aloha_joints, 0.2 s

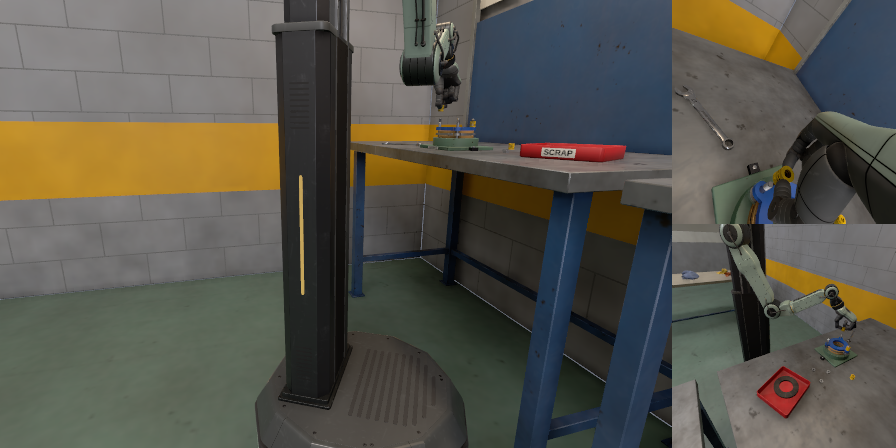R joints -81 21 99 -5 -83 8, 175 612 999, 0 0 -100, 31 95 0, 7, tips 22 37 128, 24 72 130, 8 54 76, -14 51 68. Torso joints 746. Base. Camera 151 -890 942, -24 94 -26, 97 25 1
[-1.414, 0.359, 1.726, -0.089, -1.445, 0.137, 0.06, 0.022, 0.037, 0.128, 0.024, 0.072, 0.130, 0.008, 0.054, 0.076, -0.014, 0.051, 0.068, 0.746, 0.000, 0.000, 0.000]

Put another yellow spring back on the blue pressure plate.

[-1.418, 0.347, 1.698, -0.101, -1.406, 0.154, 0.00, 0.023, 0.043, 0.126, 0.025, 0.066, 0.127, 0.008, 0.054, 0.076, -0.014, 0.050, 0.068, 0.746, 0.000, 0.000, 0.000]
